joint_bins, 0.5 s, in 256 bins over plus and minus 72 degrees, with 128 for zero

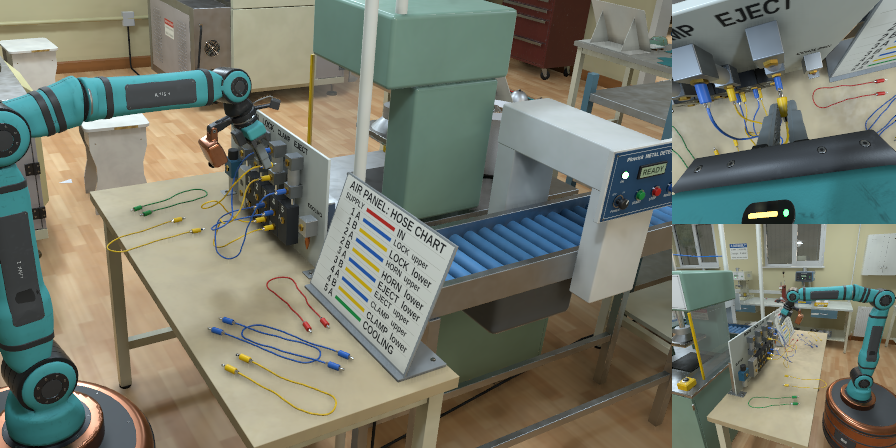R joints 7 -7 100 -9 65 -167, 665 -106 287, 36 -19 -92, -32 -94 7, 12. Camera -533 -1411 984, 68 59 -44, 68 -73 5

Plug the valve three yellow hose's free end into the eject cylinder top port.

128 128 128 129 128 128 0
